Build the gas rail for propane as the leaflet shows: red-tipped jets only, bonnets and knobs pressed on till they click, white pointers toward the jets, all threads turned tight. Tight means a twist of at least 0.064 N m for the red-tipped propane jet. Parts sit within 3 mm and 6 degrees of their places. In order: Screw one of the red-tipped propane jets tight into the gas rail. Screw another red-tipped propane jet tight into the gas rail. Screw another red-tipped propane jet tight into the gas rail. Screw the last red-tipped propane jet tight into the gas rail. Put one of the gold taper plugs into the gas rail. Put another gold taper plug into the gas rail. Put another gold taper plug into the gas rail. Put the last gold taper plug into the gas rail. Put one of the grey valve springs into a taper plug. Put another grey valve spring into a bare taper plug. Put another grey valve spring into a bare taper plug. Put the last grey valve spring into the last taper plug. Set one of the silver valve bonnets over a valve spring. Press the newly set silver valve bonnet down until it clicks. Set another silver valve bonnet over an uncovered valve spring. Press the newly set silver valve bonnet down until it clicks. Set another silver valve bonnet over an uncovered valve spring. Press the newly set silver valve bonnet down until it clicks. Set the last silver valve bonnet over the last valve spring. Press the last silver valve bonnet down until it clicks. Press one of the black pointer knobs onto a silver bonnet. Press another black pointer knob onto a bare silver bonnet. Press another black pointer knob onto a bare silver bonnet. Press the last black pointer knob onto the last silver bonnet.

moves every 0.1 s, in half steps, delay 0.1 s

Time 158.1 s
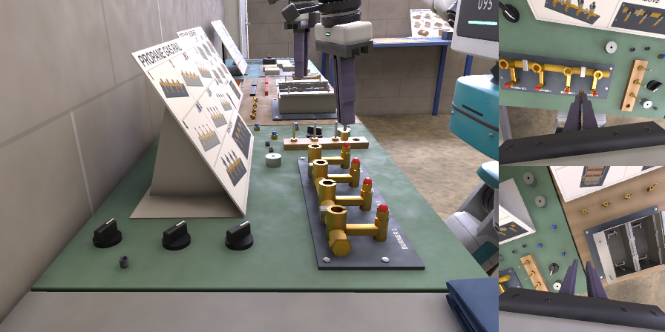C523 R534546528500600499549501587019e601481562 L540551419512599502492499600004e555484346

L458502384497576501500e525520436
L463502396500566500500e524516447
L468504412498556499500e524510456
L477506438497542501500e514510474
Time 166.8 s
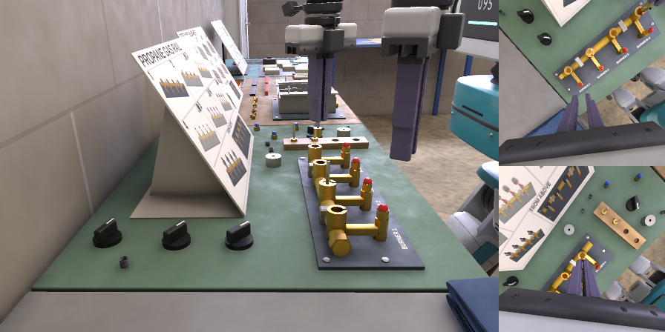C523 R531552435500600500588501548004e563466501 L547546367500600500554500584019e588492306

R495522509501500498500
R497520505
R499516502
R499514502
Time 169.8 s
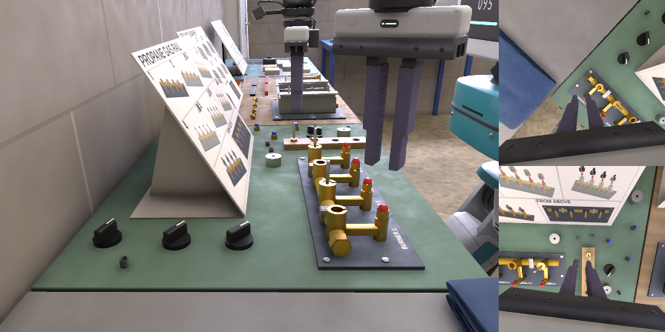C523 R524555470500600500510500599018e567475529 L538546359500600500417500557019e589492306

R497526519500472500500 L480500482500398500500
L481500481498398499500
R500504500 L481500481498398499500
R500500500500500500500 L480500482500398500500e499492502
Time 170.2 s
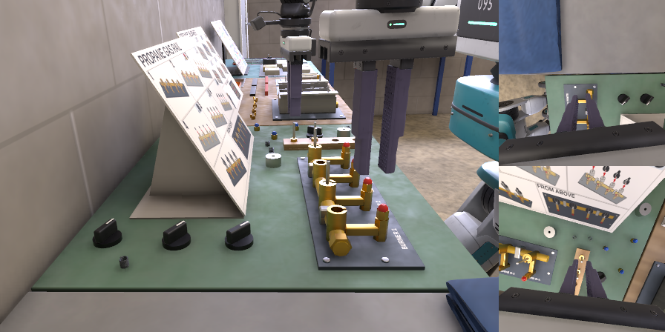C523 R523559474500600500492500600018e568479534 L534545355500600500402501481019e589491306

L480500482500398500500
L480500482500398500500
L481502481498400499500
L483500482498410499500
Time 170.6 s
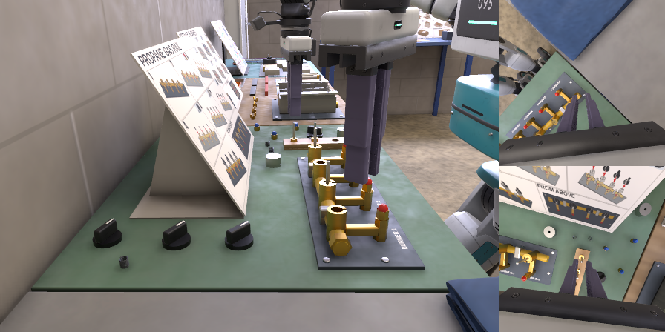C523 R523559474500600500492500600018e568479534 L529546351501600501444501417019e588490307

L484500487500424500500e502492501
L489500492499446502500
L494498494499468502500
L497500496500484500500
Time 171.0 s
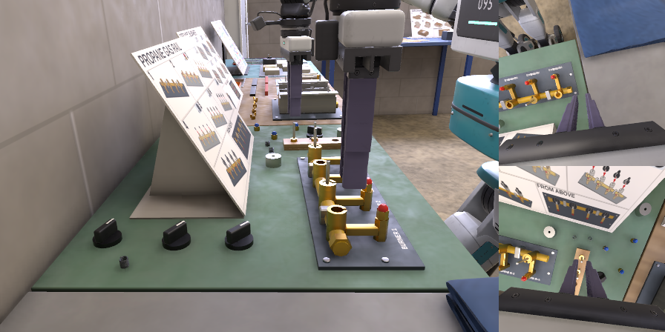C523 R523559474500600500492500600018e568479534 L526546348500600500491500400019e588489307

hold
hold
hold
R501522498
R501542498502498501500
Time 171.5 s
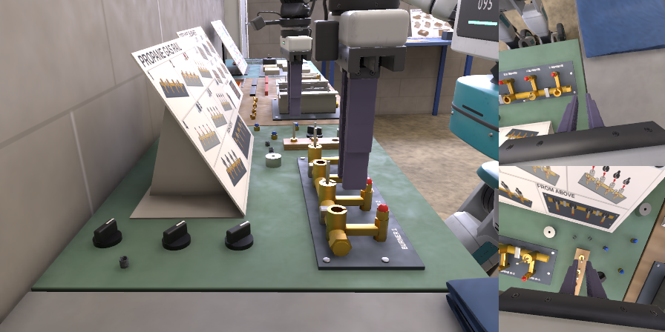C523 R523559474500600500492500600018e568479534 L526546348500600500496500400019e588489307

R500546500
R500536500500500500500
R500526500
R500516500
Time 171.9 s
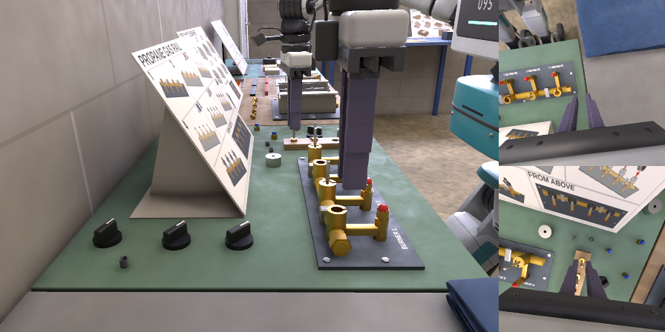C523 R523568474500600501492499600018e566483533 L526546348500600500495500400019e588489307

R500508500
hold
hold
R500500500500500500481
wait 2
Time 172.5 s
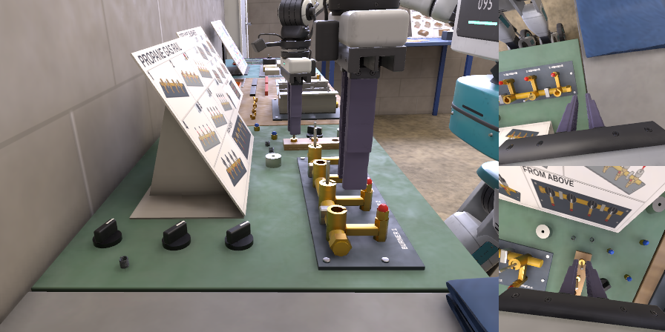C523 R523570474500600500492500600018e566484533 L526546348500600500495500400019e588489307

hold
hold
hold
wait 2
R500476500500502500500
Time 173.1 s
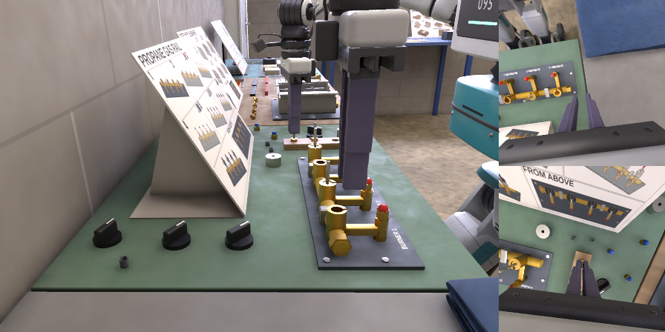C523 R523570474500600500492500600004e566484533 L526546348500600500495500400019e588489307

R499454493500510500500
R492448459500532500500e492468464
R484454423500554500500e477464429
R480470398502566501500
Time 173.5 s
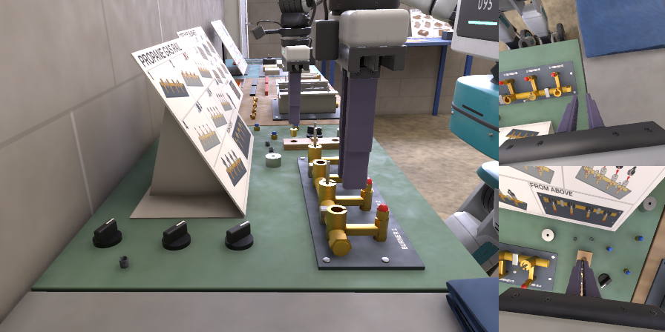C523 R523562471500600500504500600004e566480530 L526546348500600500495500400019e588490307

R480488385500572500500
R488494378499574502500
R501492376499574502500
R522488380499574502500
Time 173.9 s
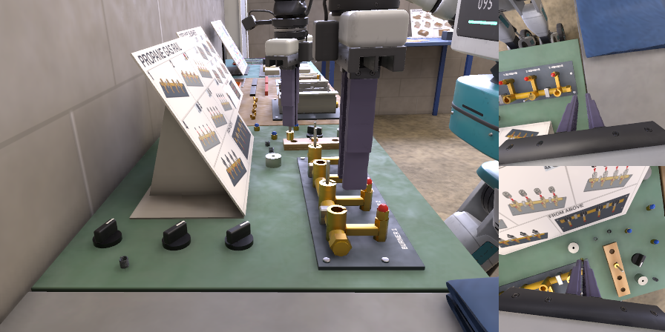C523 R518558446501600501555499584004e559476507 L526546348500600500495500400019e588489307

R536484387499572502500
R540482404499564502500
R542482423499554502500
R534488446497540501500
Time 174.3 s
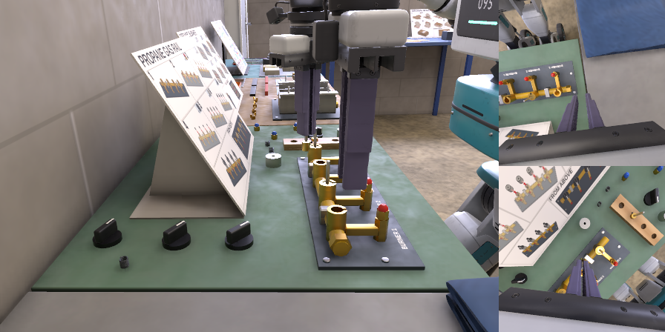C523 R526554419500600501592499540004e560472482 L526546348500600500495500400019e588489307

R521492466497524501500
R509496484498512499500
hold
hold
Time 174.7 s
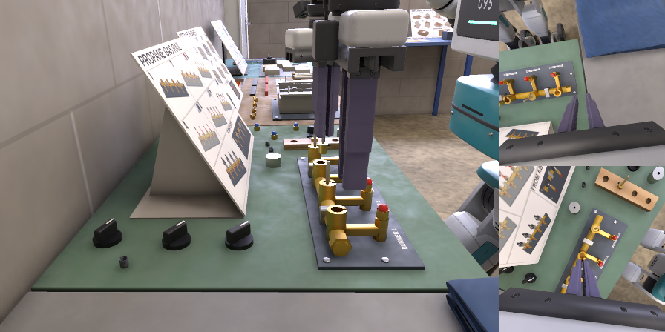C523 R530552412500600500597500524004e561471479 L526546348500600500495500400019e588489307

hold
hold
R499508506
R496514512
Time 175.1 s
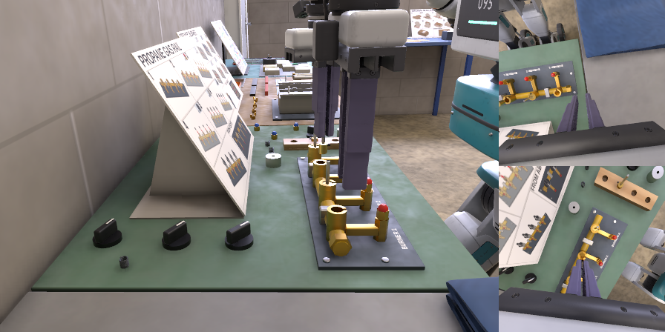C523 R530553413500600500597500524004e561471479 L526546348500600500495500400019e588489307

R496518512
R498520508
R499518502
R500514500
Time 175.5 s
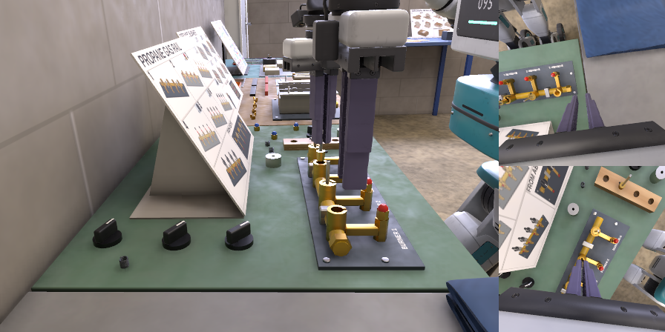C523 R529557415500600500597500524004e560473481 L526546348500600500495500400019e588489307

R500512500
R500514500
R500514500
R500514500
